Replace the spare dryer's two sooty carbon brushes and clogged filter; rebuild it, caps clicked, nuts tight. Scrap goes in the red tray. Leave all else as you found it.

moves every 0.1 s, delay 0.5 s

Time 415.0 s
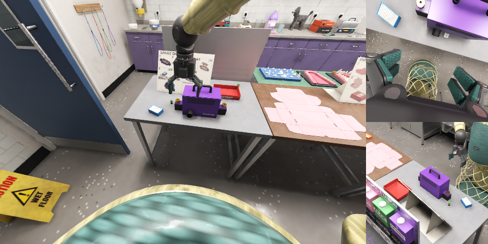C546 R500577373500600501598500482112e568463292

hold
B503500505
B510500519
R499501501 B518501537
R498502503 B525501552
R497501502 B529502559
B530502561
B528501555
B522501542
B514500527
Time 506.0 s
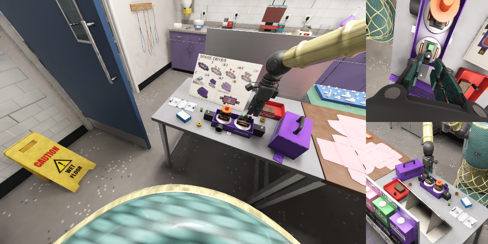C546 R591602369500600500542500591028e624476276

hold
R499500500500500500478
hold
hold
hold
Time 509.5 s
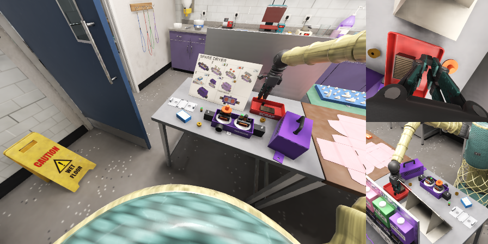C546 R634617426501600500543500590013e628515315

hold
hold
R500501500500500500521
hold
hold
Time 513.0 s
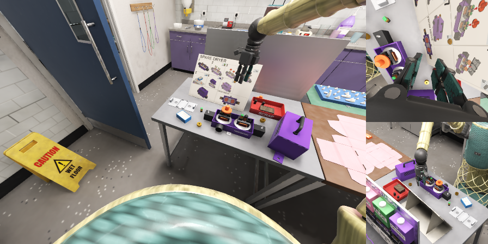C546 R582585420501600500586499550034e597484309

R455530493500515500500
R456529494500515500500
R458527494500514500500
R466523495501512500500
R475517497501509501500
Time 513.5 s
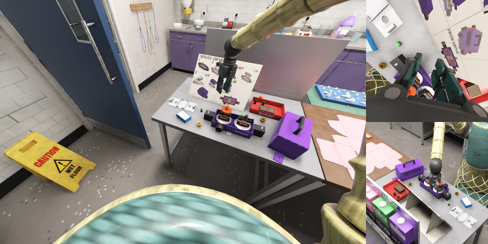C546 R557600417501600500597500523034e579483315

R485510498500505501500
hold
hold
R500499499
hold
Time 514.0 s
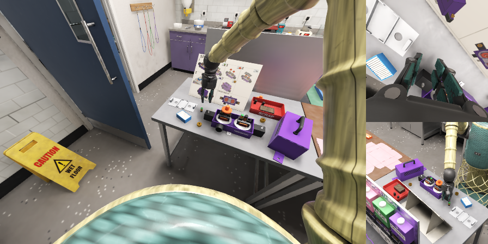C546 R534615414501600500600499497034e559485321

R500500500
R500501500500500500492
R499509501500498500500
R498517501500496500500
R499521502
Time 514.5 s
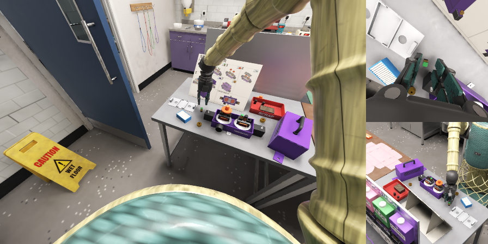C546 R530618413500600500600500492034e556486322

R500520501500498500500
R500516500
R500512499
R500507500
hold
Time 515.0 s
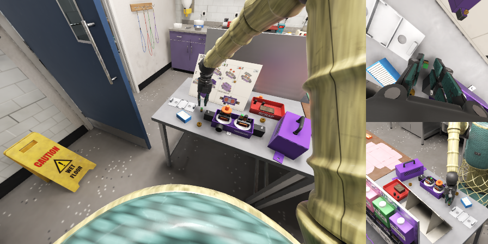C546 R530622413500600500600500495026e556488324

R500499500
hold
R500499500500500500480
hold
hold
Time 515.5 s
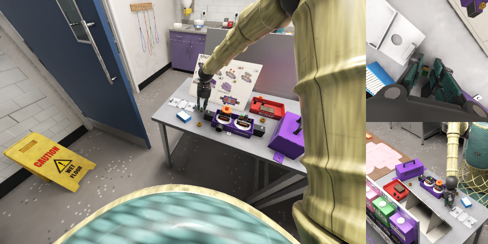C546 R530630414500600500600500497026e556493327

hold
R499498499500501500500
R500488499500504500500
R502476499500508500500
R507463495500516500500
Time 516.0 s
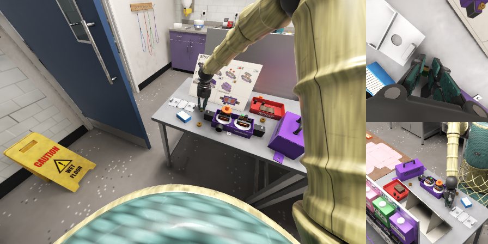C546 R530629414500600500600500497013e556493327

R514456489500524499500e496471473
R521454483500529499500e497468468
R528457480500530500500e497469467
R532462477499530500500e497471467
R535467474499530500500
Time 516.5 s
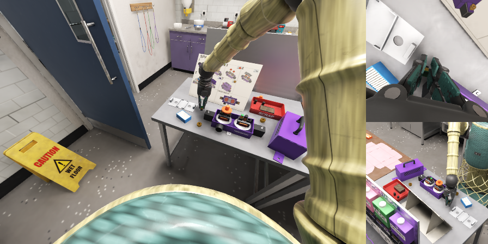C546 R530624413500600500600500491013e555490324

R538471472499530499500
R540473471499530499500
R541477471499530499500
R542481470499530500500
R543486469500530500500
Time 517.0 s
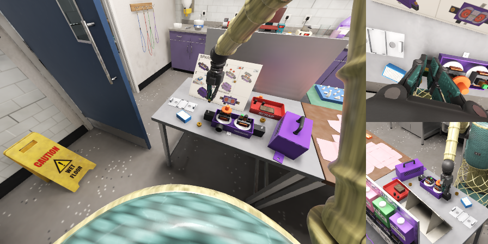C546 R543602405500600501582500443013e553473308

R544490468500529499500
R544497467499529499500
R543504468499530499500
R540518471499530499500
R534529476499529499500e501506510
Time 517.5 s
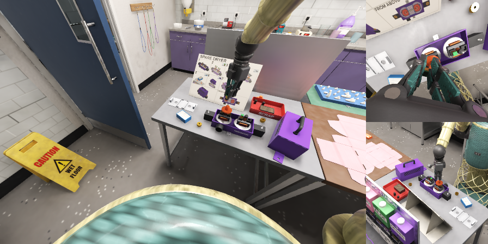C546 R564588389500600500539500408013e552462291

R521537485499524499500e501511519
R510539493500517499500e498513524
R502532498500509499500
R499521499
R500509499
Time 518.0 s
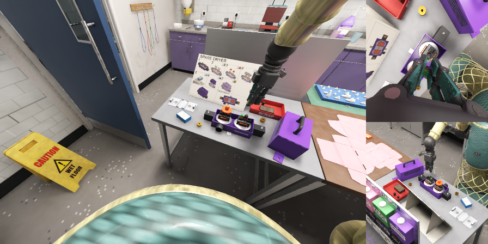C546 R588589372500600500484500401013e551458285

R500502500
hold
R499500500
hold
hold
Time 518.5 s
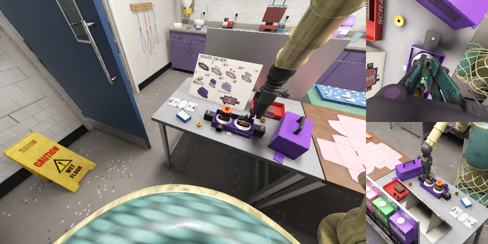C546 R594606368500600499458500409013e551463294

R500500500
R500502500500501500500
R500503500
R500504500
R500505500
R499505499
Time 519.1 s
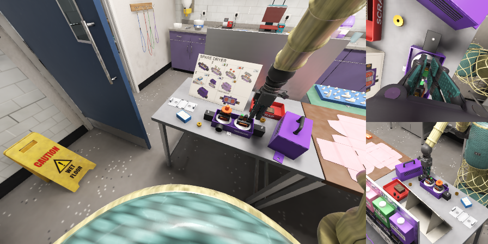C546 R594607368500600500458500409013e552464295

R500505500
R500506500
R500505500
R500505500
R500505500
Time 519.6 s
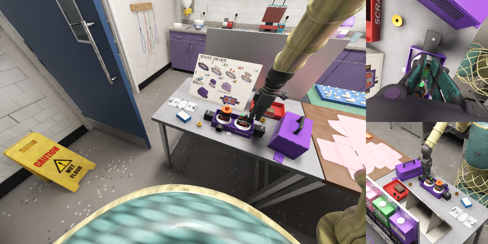C546 R594609368500600500457500410013e552464296

R500505500
R500507500500500500500
R500500501
hold
hold
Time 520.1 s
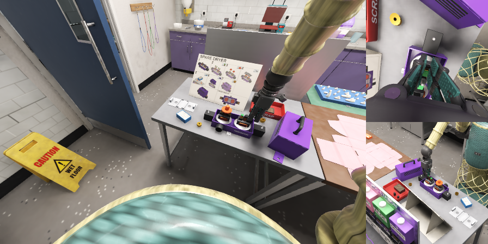C546 R594611368500600500457500409013e553465297

hold
hold
R500500500500500500515
hold
hold
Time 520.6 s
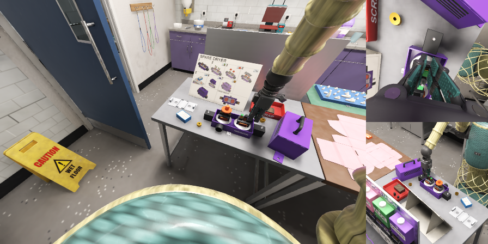C546 R594611368499600499458499409013e553465297

R500500500
R500499500
R500489500
R501478501500499500500
R507473511501493500500
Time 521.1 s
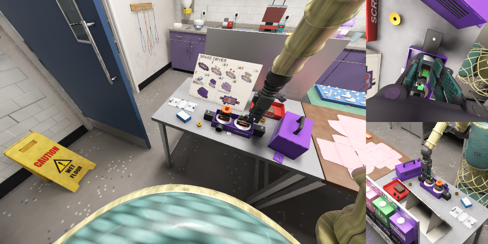C546 R594611368500600500458499409028e553465297

R515476524500485500500
R525488536500479500500
R530500543500475500500
R531507545500474500500
R531509546500474500500
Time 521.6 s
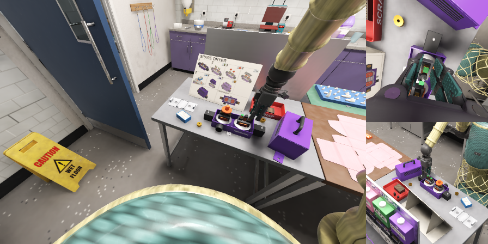C546 R594605368500600500459500409028e552464295

R531511546501474500500
R531512545501474500500
R531512545501474500500
R530513545501474500500
R530514545501474500500
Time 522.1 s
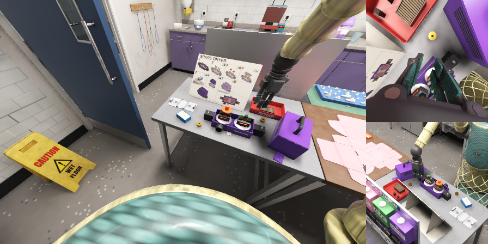C546 R608602389500600499500499400028e568469301

R530514545501474500500
R531514545501473500500
R530514545501473500500
R528515543501475500500
R526514540501477500500
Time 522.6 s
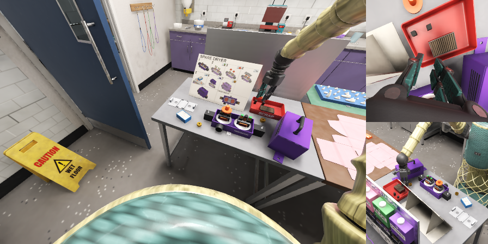C546 R625608413500600499547499412028e589486315

R521511531501482500500
R514508521501487500500
R506503511502493500500
R501500504
hold
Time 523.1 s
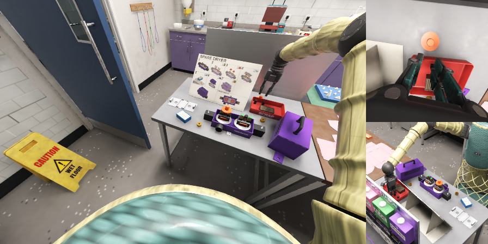C546 R641615437500600498582499443028e604513329

hold
hold
hold
R498509501500500500508
R498520502
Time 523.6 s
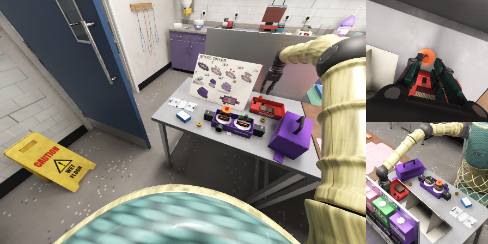C546 R647618445500600500591500457028e608529335

R499526502
R500524501
R499519500
R499513500
R499507500
hold
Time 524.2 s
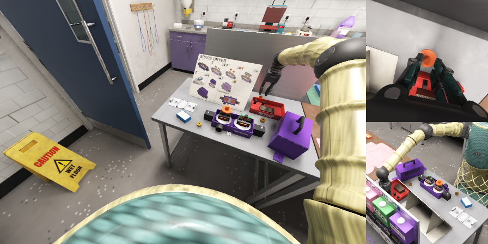C546 R646622445500600500590500457028e608532336

hold
hold
hold
hold
R500499500500500499472
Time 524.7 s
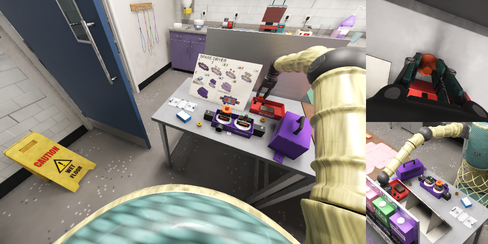C546 R646632445500600500590500457036e608536338

hold
R499499500500500500500
hold
hold
hold
R499494499
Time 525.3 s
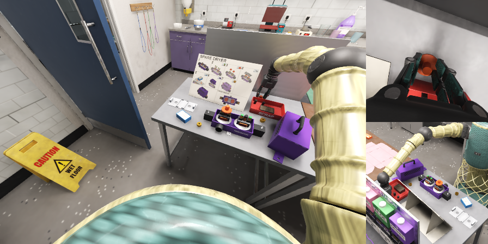C546 R646632445500600500590500457033e608536338

R499482500
R499467499
R497455497
R489456488e499462484
R477468472
R468479461
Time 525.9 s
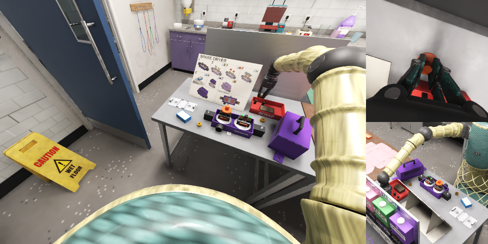C546 R646631445500600500590500457018e608536337

R464483457
R463486457
R464488457
R464489456
R464489456
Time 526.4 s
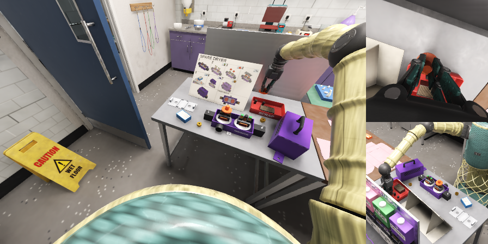C546 R641612440500600500590500457018e607517330

R464489457
R464490457e485467471
R464491456e485469470
R464491456e483471471
R463492457e481473471
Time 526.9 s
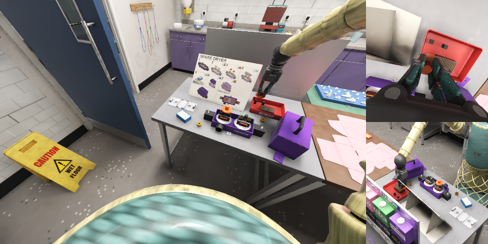C546 R622605417501600501590500457018e599489313

R463493457e481475471
R466495459e481479473
R469497463e483482477
R476502473e488489485
R487509486e495497497
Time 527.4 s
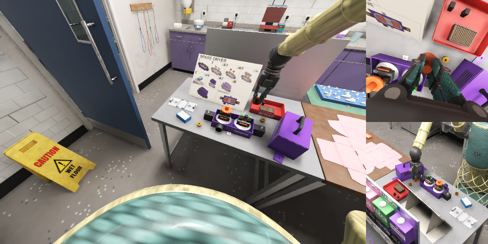C546 R603600393501600501591500457018e590471297

R496511495
hold
hold
R499499500
hold
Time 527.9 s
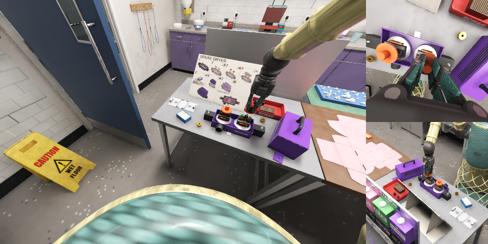C546 R586598373501600501590500457018e581460284

hold
hold
hold
R499501501
R500503501
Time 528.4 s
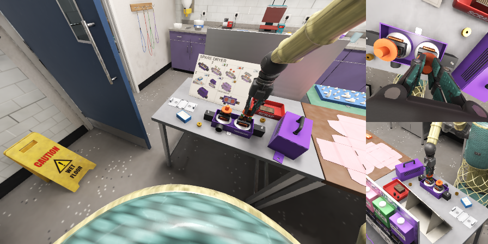C546 R585601372500600500590500457018e581461284

R500504500
R500504500
R499504500
R499505500
R500506500
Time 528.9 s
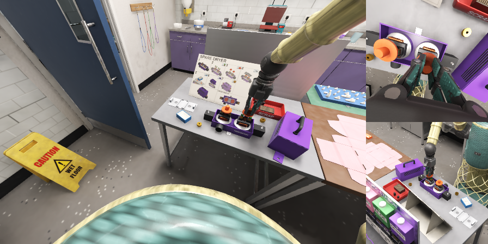C546 R585601372500600500590500457018e581461285

R500507501
R500506501
R500506501
R500507501
R500509501
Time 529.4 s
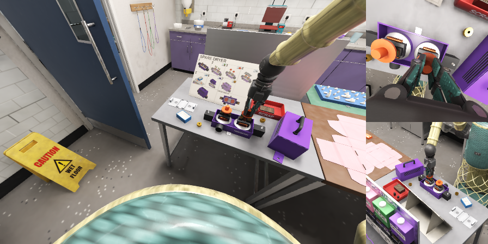C546 R585604372500600500590500457018e581462286

R500511501
R500513501
R500501501500500500500
hold
hold
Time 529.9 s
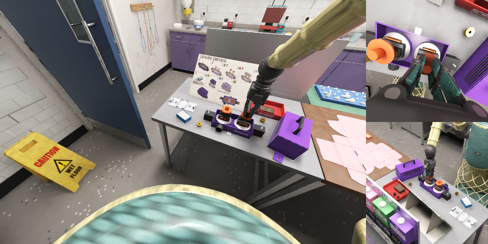C546 R585605372500600500590500457018e580462288

hold
hold
hold
R500499502
R500498502
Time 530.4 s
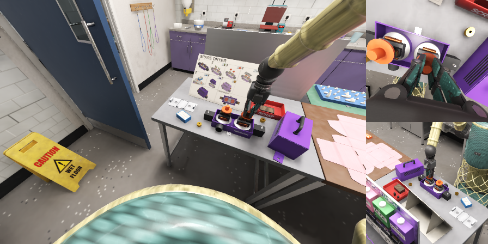C546 R585605371500600500590500457018e580462287

hold
hold
R500500500
hold
hold
hold
R500500500500500500516
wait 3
R499495500
R500483501
R498471503
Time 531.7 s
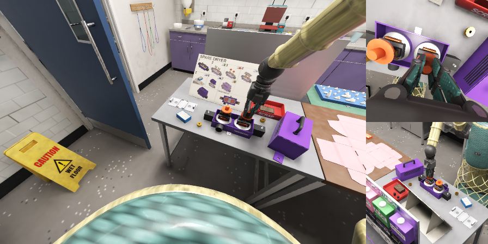C546 R585606372500600500590500457019e580462287

R493461506
R483462512
R470474522
R460490528
R456504531
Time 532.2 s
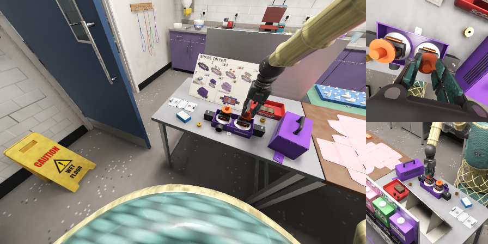C546 R585603372500600500590500457034e580461285

R456512531
R457517531
R458520530500499500500
R459522529e480520532
R459523529
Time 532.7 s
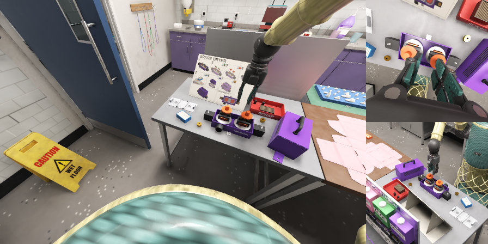C546 R573587380500600500590500457034e571459283

R460525529
R460526528
R460527528
R462527527
R465526526
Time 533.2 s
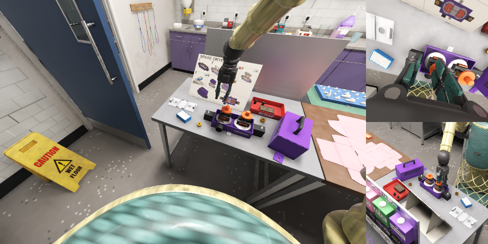C546 R551596396501600499591499458034e558467300

R469523523
R477518516
R486511510
R494505504
hold
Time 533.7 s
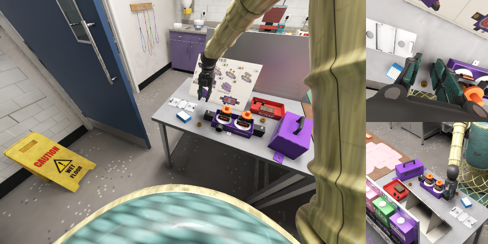C546 R529610412501600499591499458034e544481316

R500500500
hold
R500503500
R500513500e504506505
R500522499e511511510
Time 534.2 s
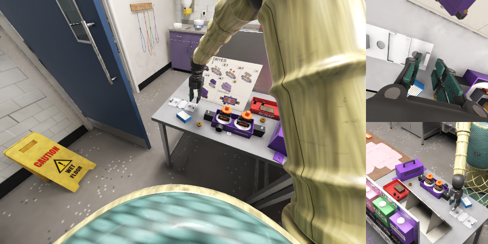C546 R518618419501600499591499458034e537490324

R500526499e513513512
R500523500
R499518499
R499512500
hold
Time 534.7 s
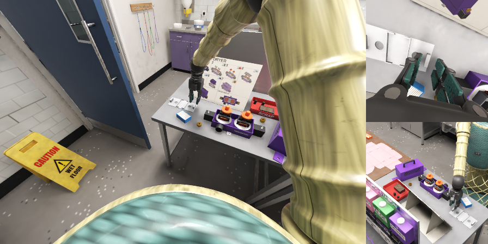C546 R518622419500600500591500458034e538491325

hold
hold
hold
R500500500500500500466
hold
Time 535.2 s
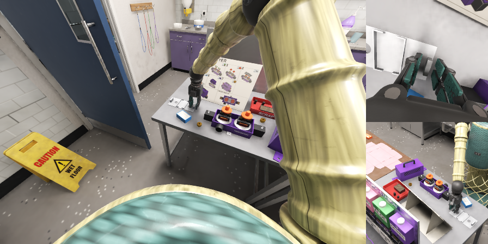C546 R518632419500600500591500458034e541497329

hold
hold
hold
hold
R500495500
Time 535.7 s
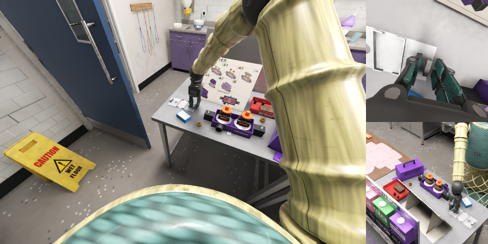C546 R518632419500600500591500458024e541497330

R500484500
R502471498
R508459494
R517454488
R528458481
R536464476
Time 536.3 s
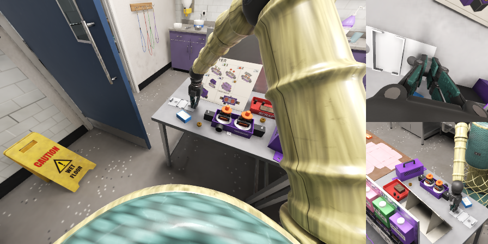C546 R518630419501600500591499458011e541497329

R539469473
R541473472
R542476471e532476471
R543478470
R544480470
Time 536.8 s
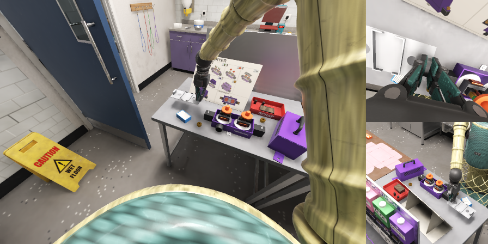C546 R527610413501600500591500458011e546484319

R545481470
R545483469
R546486469
R546489469
R546492468
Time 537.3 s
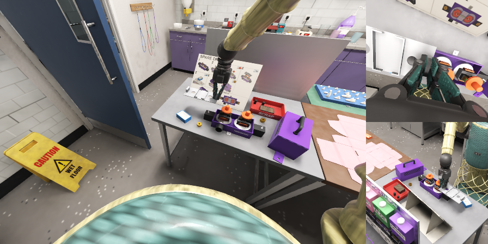C546 R550596398500600500591500458011e561469302

R546496468
R544502470e530496476
R537513475e527501485
R527520482e518504496
R513521491e509505505
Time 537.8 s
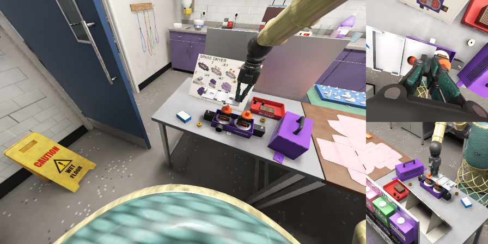C546 R574588381500600500591500458011e576461286

R503515498500500500500e503504507
Re500502505
R500501500
hold
hold
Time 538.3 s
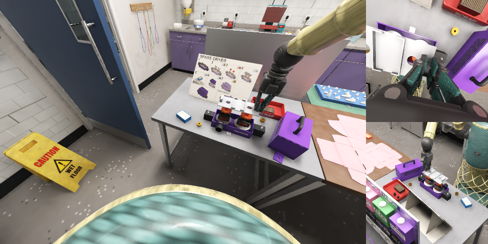C546 R593594368500600500591500458011e589459276

hold
hold
R500501499
R500503500
R500504500
R499504500
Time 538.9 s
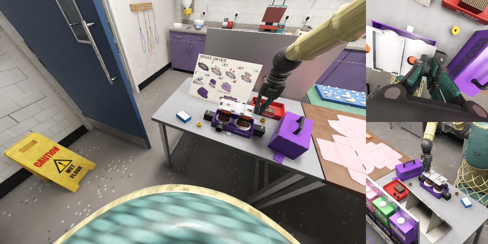C546 R594597368501600500591499458011e590460278

R499505499
R500505500
R500505500
R500504500
R499504500
R499504500
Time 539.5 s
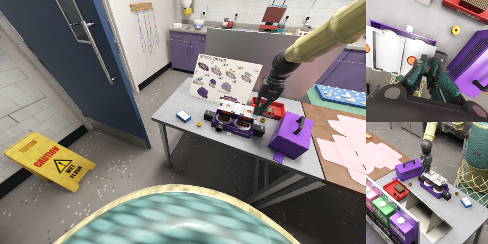C546 R594599368500600500591499458011e590461279

R500505500
R500505500
R500505500
R499505500
R500499500
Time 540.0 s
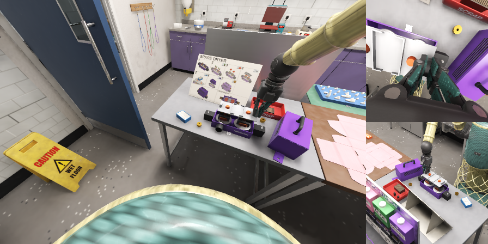C546 R594602368500600500591499458011e590462281

hold
hold
hold
hold
R499500500
